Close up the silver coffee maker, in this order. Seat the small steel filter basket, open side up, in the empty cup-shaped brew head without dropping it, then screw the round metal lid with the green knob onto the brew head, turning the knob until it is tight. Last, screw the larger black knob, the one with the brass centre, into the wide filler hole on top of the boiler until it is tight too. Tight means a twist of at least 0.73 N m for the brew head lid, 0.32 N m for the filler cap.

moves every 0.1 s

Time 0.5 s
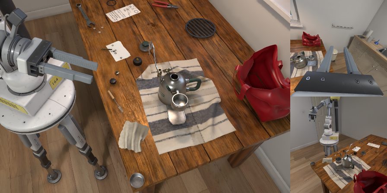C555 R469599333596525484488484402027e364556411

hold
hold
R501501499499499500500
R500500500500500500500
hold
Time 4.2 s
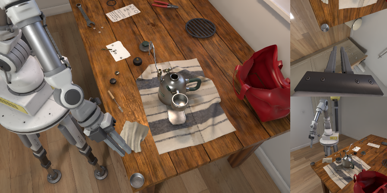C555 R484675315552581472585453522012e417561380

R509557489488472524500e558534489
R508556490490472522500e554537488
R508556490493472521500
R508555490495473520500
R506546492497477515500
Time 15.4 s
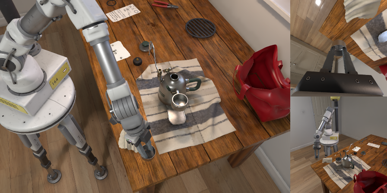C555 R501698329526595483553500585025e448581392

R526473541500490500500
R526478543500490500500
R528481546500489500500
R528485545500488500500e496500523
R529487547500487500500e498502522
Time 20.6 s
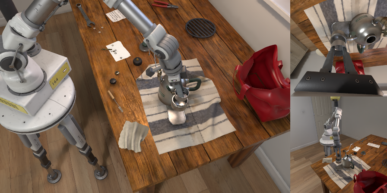C555 R533689382531595498507500600025e447584415

R499515498
R499518499
R499518500
R500517500
R500516500
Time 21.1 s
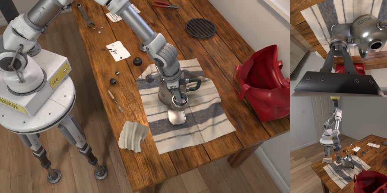C555 R533697382531595497507500600025e450587414

R500514500500499500500
R499512500e505507501
R500508501e504505502
R500505501
R501503501
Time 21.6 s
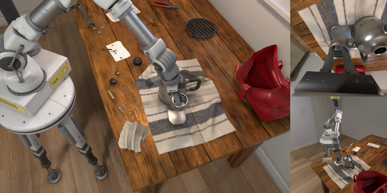C555 R533702382531595498506500600025e452589413

hold
R500501502
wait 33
R500501502501500501490
R500501502501500501490
R500501501500500500490
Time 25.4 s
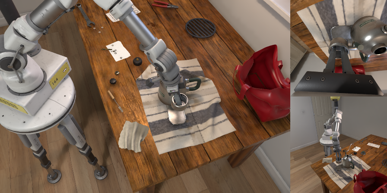C555 R533702382530595498506500600015e452590413

hold
hold
R500492500
R500481500
R500466503
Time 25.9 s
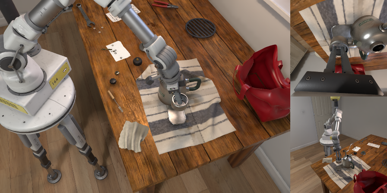C555 R533697382531595498506500600013e451588414

R499455507
R496449516500498497500
R494449525499496494540e465471512
R493455534498493489540e458469512
R492461542497489485540
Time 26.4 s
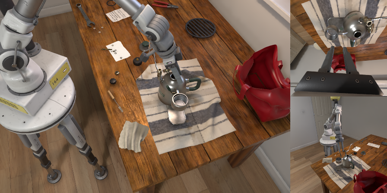C555 R530673394542591499499502600036e436575418

R491469549496486480533
R491478554496483477500
R492489545496486481500
R494494528497491487500
R496500519498494492500
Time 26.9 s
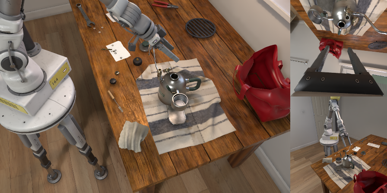C555 R526665415567574506479511597062e419562408

R497500515498494494500
R496500516498494494500
R497499519499494494500
R496500519499494494500
R494503529497491492500
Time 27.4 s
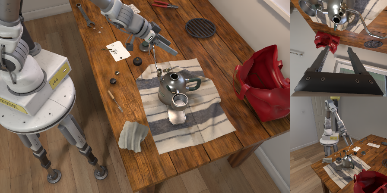C555 R524665423574567510471518594062e421562396

R490509544495485489500
R487514554494482489500
R485518556493481492500
R483524557491480496500
R484527553489481501500
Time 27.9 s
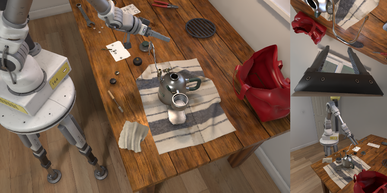C555 R517674450576559527446534577062e430567398

R484530551488481506500
R483533551486481510500
R484533543486482512500
R485529537487484513500
R487525530488487513500
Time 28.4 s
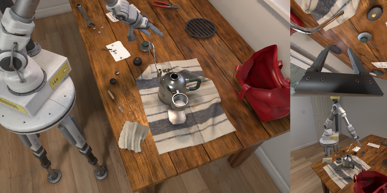C555 R509690472554578531420536548062e433573417

R488525529488487513500
R487526530486486515500
R487526528484486517500
R485528530482485519500
R484533529480483522500
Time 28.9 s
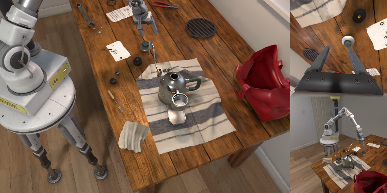C555 R502704487522596517403519517062e426587448

R485534525482485521500
R488529519485488517500
R492518512491492511500
R496508505
hold
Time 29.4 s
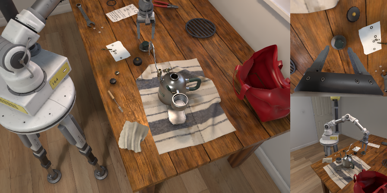C555 R498714494500600500400500500062e433608459

R500500500500500500500
hold
R500500500
R500501500
R500505500
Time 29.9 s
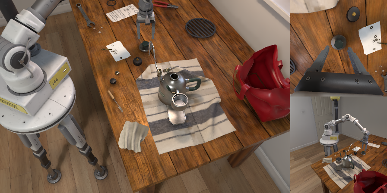C555 R498714494500600500400500500062e433608459

R500511500
R499518500
R500521500
R500522500
R500519500
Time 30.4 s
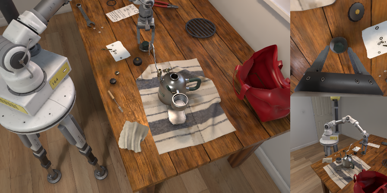C555 R497724494499600500400499500062e435613460

R500515500
R500511500
R500506500
R500503500
hold
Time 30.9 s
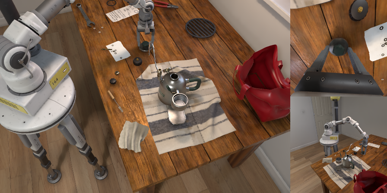C555 R497728494500600500400500500062e436616460

R500500500500500500460
R500500500500500500460
R500500500500500500460
R500500500500500500460
R500500500500500500490
R500500500500500500490
R500500500500500500490
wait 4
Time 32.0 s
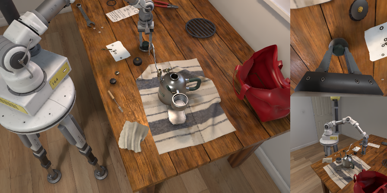C555 R497728494500600500400500500037e436616460

R500484500
R501467499
R502451497e489470494
R502447493e488468492
R503444490e489467488
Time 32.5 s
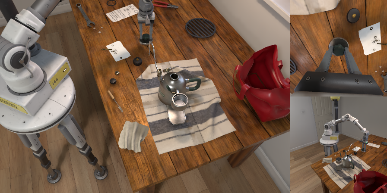C555 R498711493500600500400500500037e432605458

R505445485e492468484
R506448480e493470483
R508449475e494472482
R509452471500499500500
R511456466
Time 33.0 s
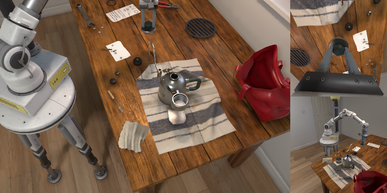C555 R501684482500600500400500500037e429590449

R513460461
R514464457
R515469454500499500500
R515473452
R516479450
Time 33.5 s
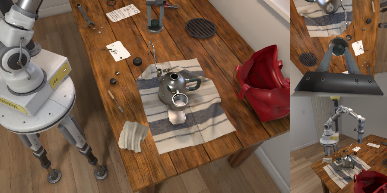C555 R509667460500600501400500499037e430580436

R517483448499499500500e507493481
R517488447e509496483
R517491447
R517496445500499500500
R518500445
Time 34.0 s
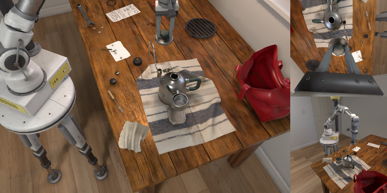C555 R517661433500600500400500497037e435577426

R518505446
R517508446
R517513447499499500500e519510482
R516517449e520513483
R516524452500499500500e521516482
